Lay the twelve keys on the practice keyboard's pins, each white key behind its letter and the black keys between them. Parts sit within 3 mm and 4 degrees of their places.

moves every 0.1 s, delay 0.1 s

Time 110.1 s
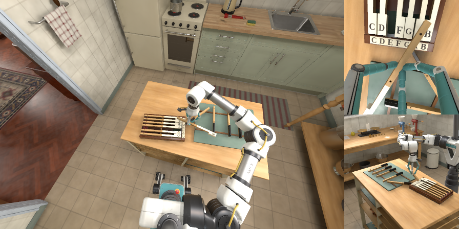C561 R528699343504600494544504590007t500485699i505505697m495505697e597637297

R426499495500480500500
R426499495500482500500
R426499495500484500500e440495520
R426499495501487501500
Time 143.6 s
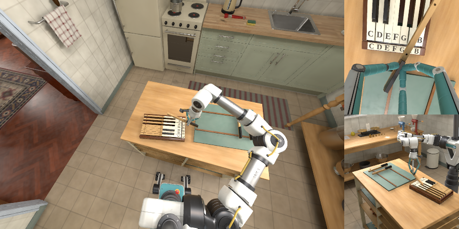C561 R525694343492599507543497590004t500488698i504505697m496505696e605634290

R429500502501476500500e449499531
R430500502500482501500e449501528
R435502502500488501500e451501524
R442505501
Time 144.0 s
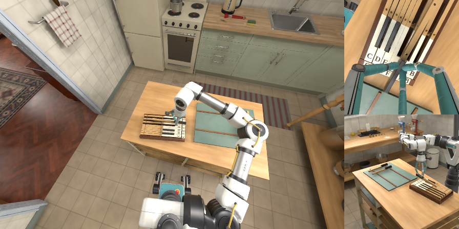C561 R503694345490599505515497599004t500488698i504505697m496505696e588633301

R456510501
R470513500
R484512499
R493508499
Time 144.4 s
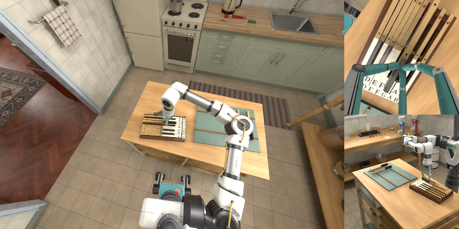C561 R487697345490599504509497600004t500488698i504505697m496505696e576634306

hold
hold
hold
hold
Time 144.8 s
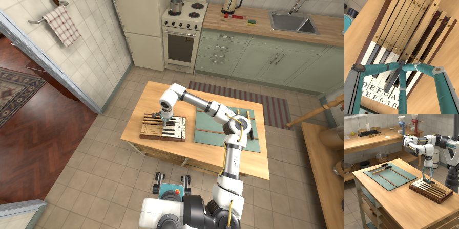C561 R486699345489599504509497599004t500488698i504505697m496505696e575635307

hold
hold
R499500499
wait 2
R499500499
R500502499
R500505499501500501500
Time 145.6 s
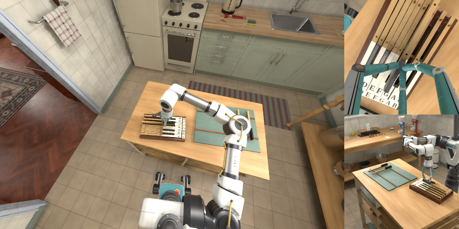C561 R486700345489599504509497599004t500488698i504505697m496505696e575635307

R501506500
R500506500
R500505500500500501500
R499505499
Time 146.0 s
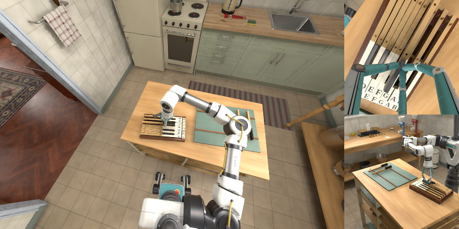C561 R486702345488599505509496599004t500488698i504505697m496505696e576637307

R499506499
R499506499
R499506499
R499506499
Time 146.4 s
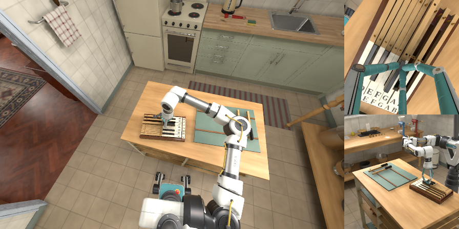C561 R486704345488599505509496599004t500488698i504505697m496505696e576638307

R499505498
R499504499
R499503500
R499503500
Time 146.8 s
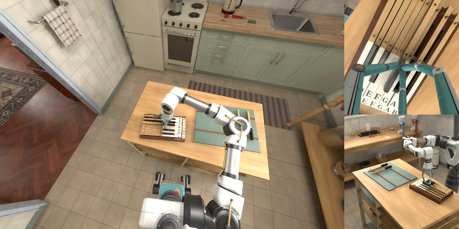C561 R486706345488599505509496599004t500488698i504505697m496505696e577639307

R499504499
R499505499
R499505499
R499505499
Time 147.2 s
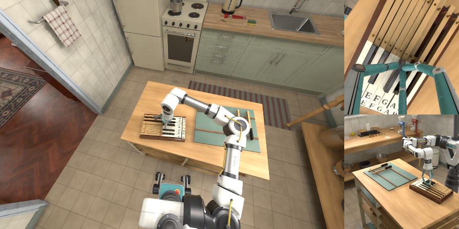C561 R486708345488599505509496599004t500488698i504505697m496505696e577640307

R499504499
R499503499
hold
hold
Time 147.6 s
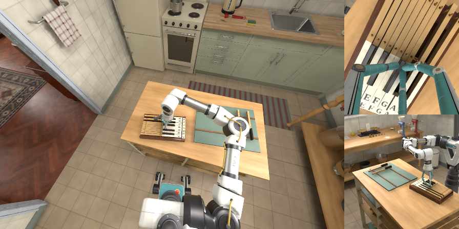C561 R486709345488599505510496599004t500488698i504505697m496505696e577641307

hold
R499500499t500517494i482488491m517488492
Rt500505499i495496498m505496498
Rt500499500i501500500m499500500
R499499499t500499500i501501500m499501500
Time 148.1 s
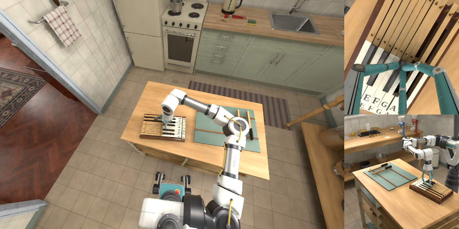C561 R486710345488599505510496599005t500487698i504505697m496505697e577641307

R499498499t500499500i501501500m499501500
R499495499t500498500i502501500m498501500
R499487499
R500479499
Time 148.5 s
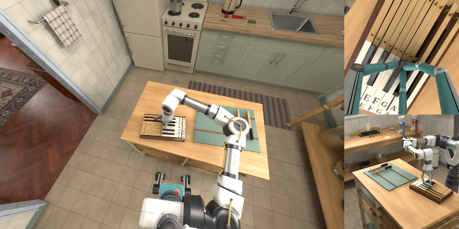C561 R486709345488599505509496599010t500485698i506507698m494507697e577641307

R506475498500501500500t500497500i507502501m494502501
R514475498500502500500t500498501i508502501m492502502
R527479497500505499500t500498501i507502501m492502502
R538484497500509499500t500499501i504501501
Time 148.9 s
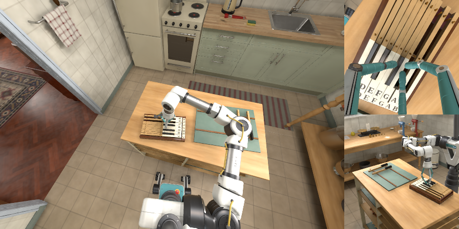C561 R488703345488599505510496599020t500482699i513509698m488509698e578638306

R550489496500515499500
R559494495499520498500t500499500m499500500e546496476
R565497495499524498500i501500500m499500500e549497472
R567499494498527498500e547497470
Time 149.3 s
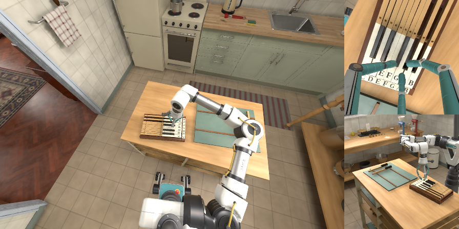C561 R503699344489599507524496597025t500481699i516510699m484510699e590636301

R568499494498529498500
R569499495498529498500
R569499495498530498500
R569499495498530498500
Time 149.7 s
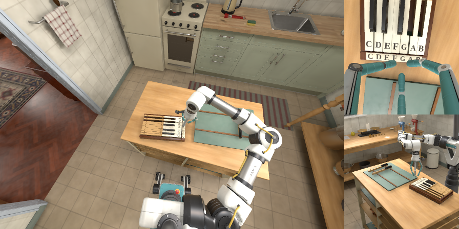C561 R525699343493599507553497585027t500480699i517510699m483510699e605635291

R569499495497530498500
R569498495497529498500e533502464
R570498495497529498500
R569498495498530499500
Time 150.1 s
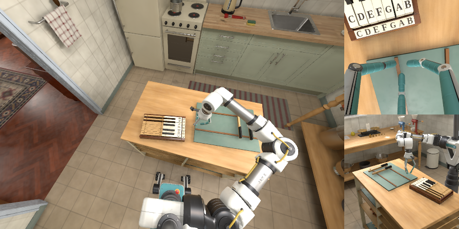C561 R548699342497600506578499562027t500480699i517510699m483510699e617637279

R569499495498530499500
R570499495498530499500
R570499495497530499500
R570499495497529499500
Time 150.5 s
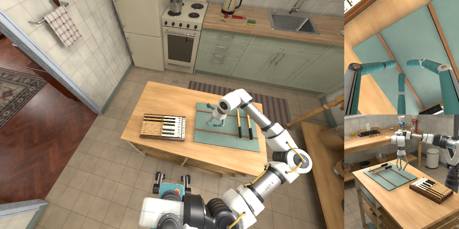C561 R572699341499600504595499533027t500480699i517510699m483510699e626638268

R569499495498528500500e516504471
R570499495498526500500
R570498495499523500500
R570498495499518500500
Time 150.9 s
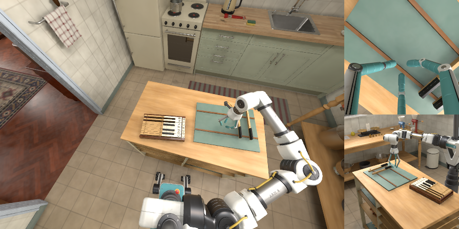C561 R595699339500600501600500501027t500480699i517510699m483510699e631640257

R568500495499512499500
R564502495499507499500
R552505496
R538508497
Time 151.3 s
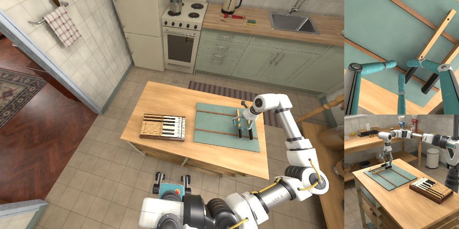C561 R617699338499600500599501484027t500480699i517510699m483510699e634642251

R521508498
R509506499
hold
hold
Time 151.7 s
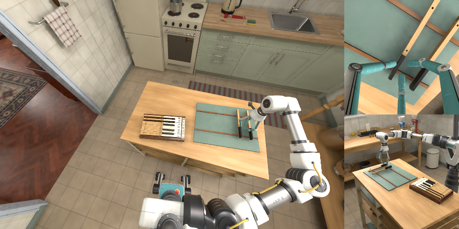C561 R627702337500600500599500483027t500480699i517510699m483510699e635643249

hold
hold
R499505499
R499512498
R500520498e501503498
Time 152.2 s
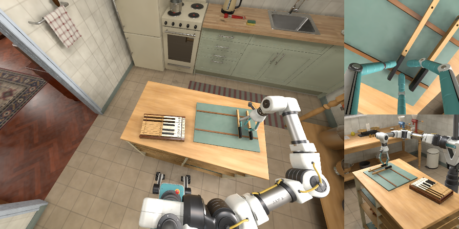C561 R627703337500600500599500483027t500480699i517510699m483510699e635643249

R500523498e501505498
R499522499
R499518498t500502500i498499500m502499500
R499511499t500508500i493496500m507496500
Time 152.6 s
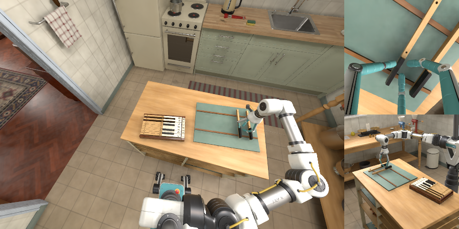C561 R628710337500600500599500483027t500480699i517510699m483510699e635645248

Rt500502499i497498499m503498499
Rt500510496i487492495m513492495
Rt500519492i476486489m523486489
Rt500526490i470483485m529483485
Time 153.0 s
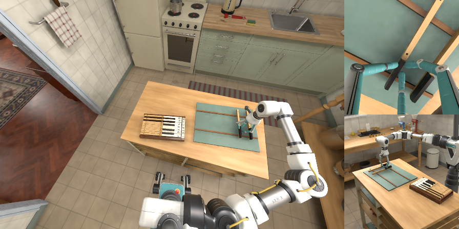C561 R628714337500600500599500483013t500485698i510506698m490506698e636646248

R498496499501500500500i479484489m521484489
R498485498505500498500i478484488m523484488
R498473497509500496500t500523491
R496464496510500495500
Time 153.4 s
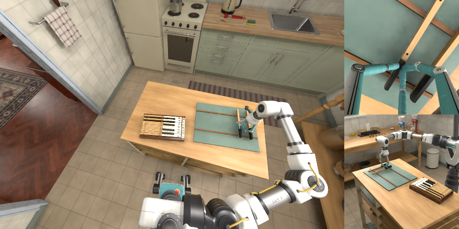C561 R628713337501600501599500483004t500488697i504505696m496505696e636646247

R494462497508500496500
R488465499505499498500
R481470501502497499500
R471476502501493500500
